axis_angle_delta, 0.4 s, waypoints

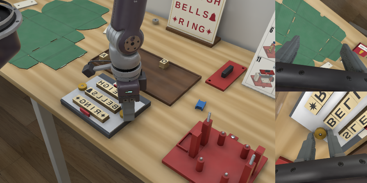R 246 -365 836, -1 0 -100, 90 43 -1, 30. L 459 198 1052, 0 0 -100, 0 100 0, 94. Base. Camera -277 -563 1396, 71 23 -66, 30 -95 -1

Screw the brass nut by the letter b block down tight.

right position: -0.1 0.0 -0.1; rotation: 0.04 -0.05 -1.00 5.9; gripper: 1.6
left position: 0.0 0.0 0.0
base: 0.0 0.0 0.0
